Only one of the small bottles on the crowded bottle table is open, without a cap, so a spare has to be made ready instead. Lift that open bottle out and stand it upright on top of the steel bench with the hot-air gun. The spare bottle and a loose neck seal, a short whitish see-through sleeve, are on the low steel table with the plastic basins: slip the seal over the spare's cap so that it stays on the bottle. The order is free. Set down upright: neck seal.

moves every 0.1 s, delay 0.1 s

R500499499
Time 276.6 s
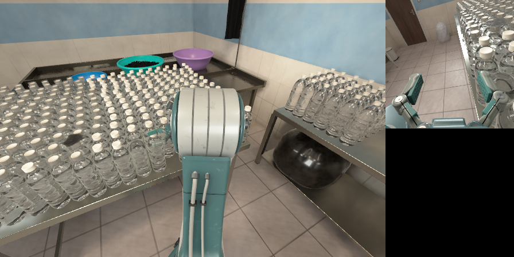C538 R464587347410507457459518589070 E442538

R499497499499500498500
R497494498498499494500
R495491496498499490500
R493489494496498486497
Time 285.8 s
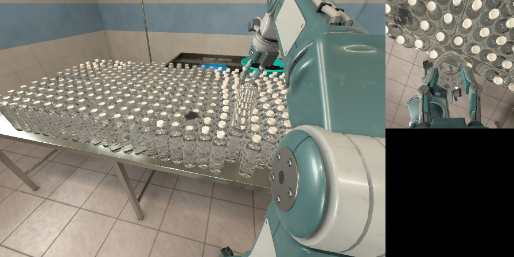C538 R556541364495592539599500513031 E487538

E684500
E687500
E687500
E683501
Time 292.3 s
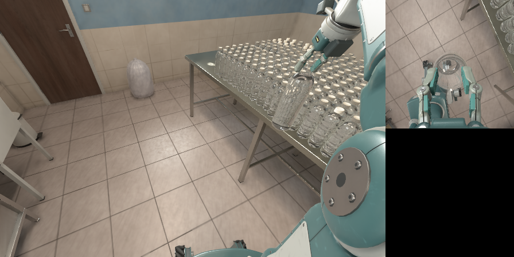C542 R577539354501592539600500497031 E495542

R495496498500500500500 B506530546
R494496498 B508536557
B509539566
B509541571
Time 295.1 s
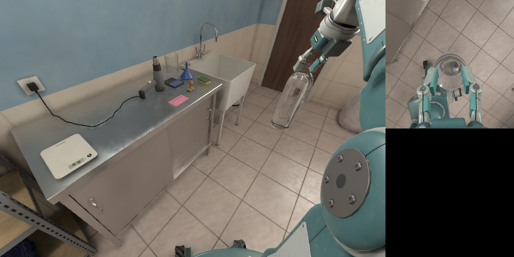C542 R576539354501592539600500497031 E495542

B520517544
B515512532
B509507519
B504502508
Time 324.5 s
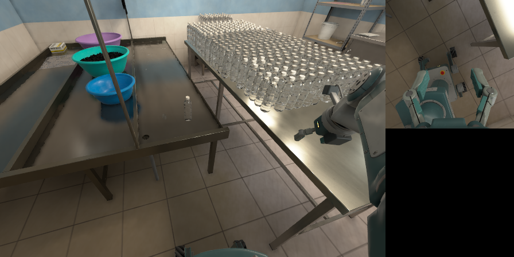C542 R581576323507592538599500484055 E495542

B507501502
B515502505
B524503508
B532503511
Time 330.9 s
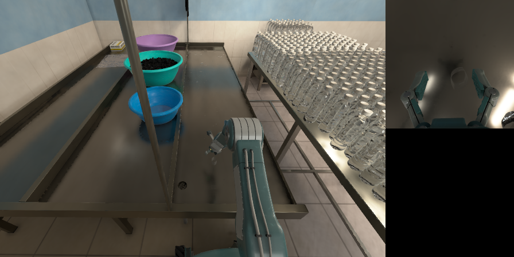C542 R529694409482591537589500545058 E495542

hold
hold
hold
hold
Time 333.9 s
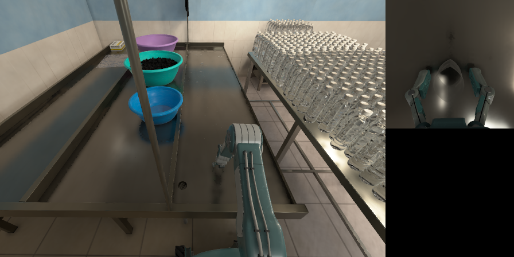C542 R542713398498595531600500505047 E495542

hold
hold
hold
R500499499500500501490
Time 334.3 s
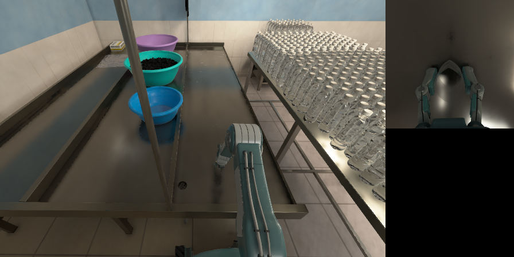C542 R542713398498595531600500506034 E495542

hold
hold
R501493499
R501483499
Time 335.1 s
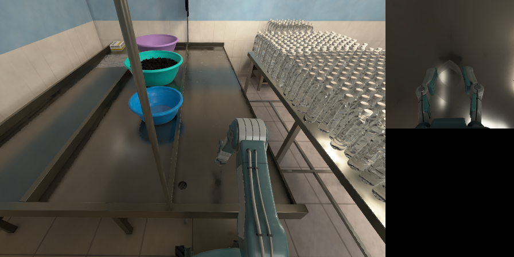C542 R543702397497595531600501506034 E495542

R508450496
R509448496500499500500
R509447496
R509447496
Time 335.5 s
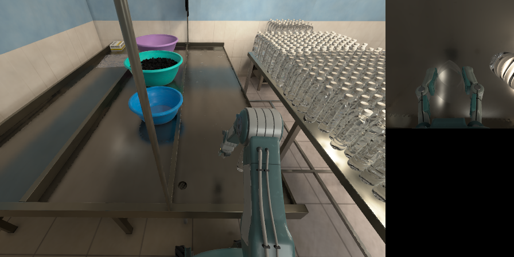C542 R546680396497595531600501507034 E495542

R510449495
R512452495500501500500
R517458493500503500500
R522466491500504500500
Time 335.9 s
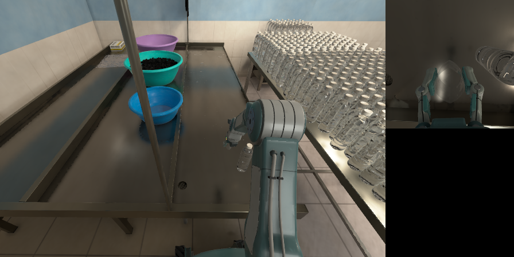C542 R550659394497595531600501506034 E495542

R528475488500503500500
R535484486500503500500
R539493484499504500500
R542499483499504500500
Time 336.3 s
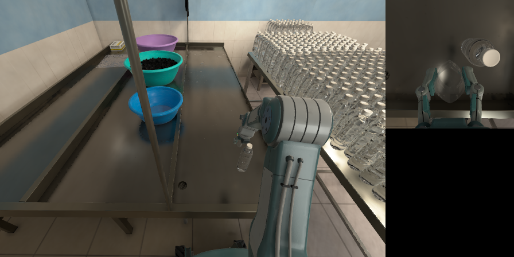C542 R563650389499595531600501501034 E495542

R536502485500503499500
R527501488500503499500
R516500493
hold
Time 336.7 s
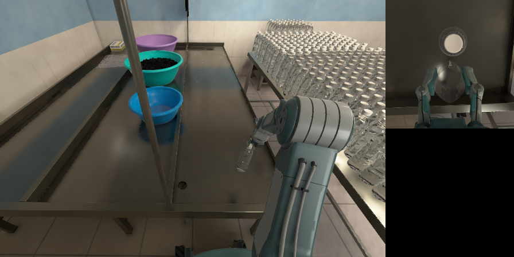C542 R577651383501595531600500496034 E495542

R501499499
R500499499501500500500
hold
hold
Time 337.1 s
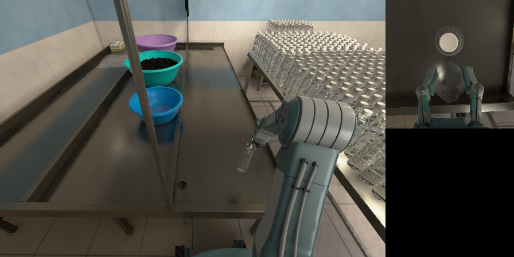C542 R578652383501595531600500496034 E495542

R499500508
R500502518
R500504523
R501504522
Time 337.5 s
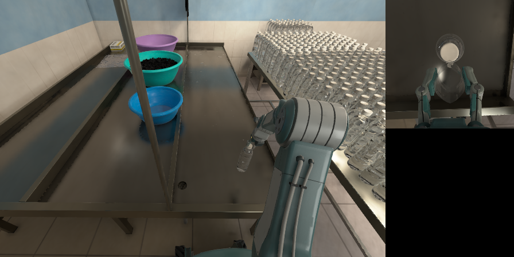C542 R578653388501595531600500496034 E495542

R500505515
R500506507
R500503502
hold
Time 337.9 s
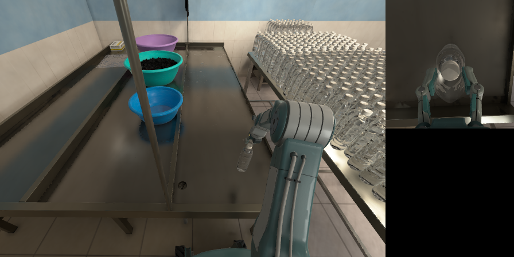C542 R578656394501595531600500496034 E495542

hold
R500502498
R500505498
R500507499
R500506499
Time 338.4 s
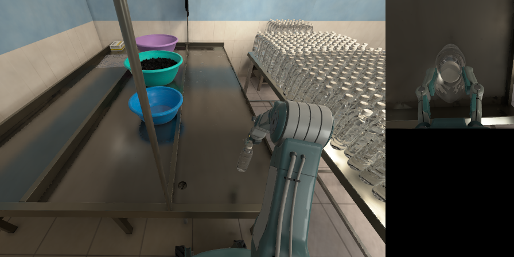C542 R578657394501595531600500496034 E495542

R500507499
R500508499
R500509499
R500508499
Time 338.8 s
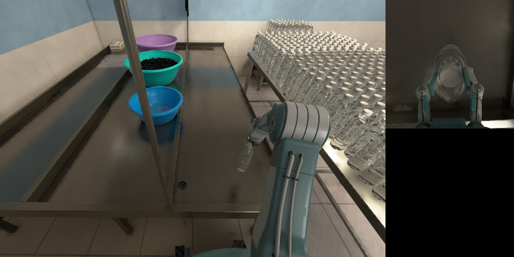C542 R578661394501595531600500496034 E495542

R500508499
R500512499
R500514499
R500513499
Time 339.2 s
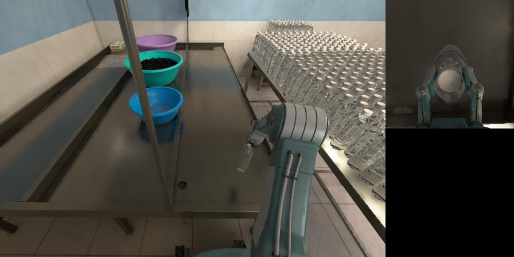C542 R578664394501595532600500496034 E495542

R500510499
hold
hold
hold
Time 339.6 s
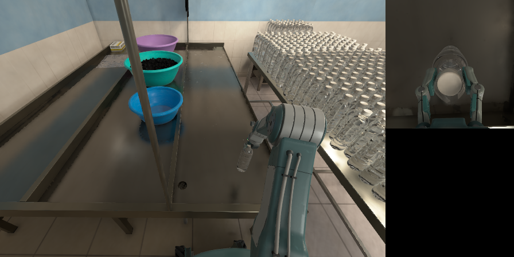C542 R578665394501595532600500496034 E495542

R500503498
R500500498499500500517
R500499498
hold
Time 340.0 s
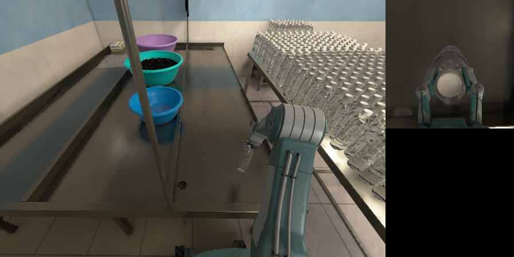C542 R578666394501595532600500496034 E495542

hold
R500496499
R500487498
R500477496
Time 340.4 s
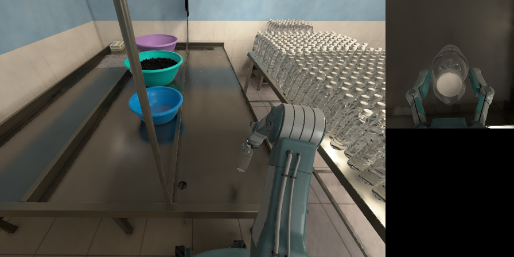C542 R578666394501595531600500496051 E495542

R500468493
R500463491
R499458487
R499456485
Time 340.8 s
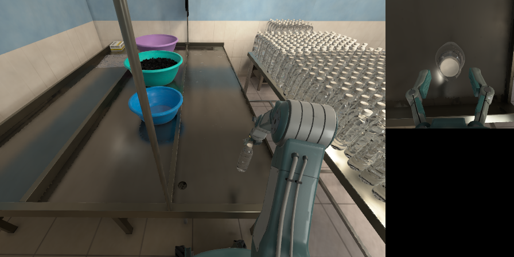C542 R578654392501595531600500496051 E495542

R500465487
R500476492
R500488496
hold
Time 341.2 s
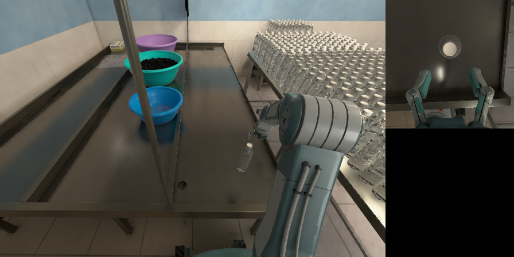C542 R578639387501595531600500496051 E495542

hold
hold
R500498499
hold
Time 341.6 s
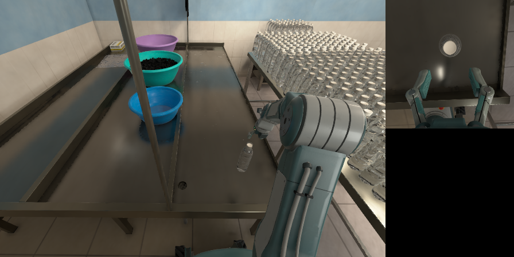C542 R578638387501595531600500496051 E495542

hold
hold
hold
hold
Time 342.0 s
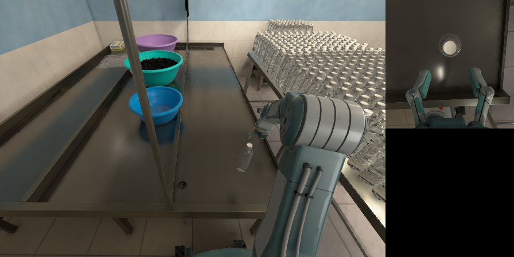C542 R578638386501595531600500496051 E495542

done
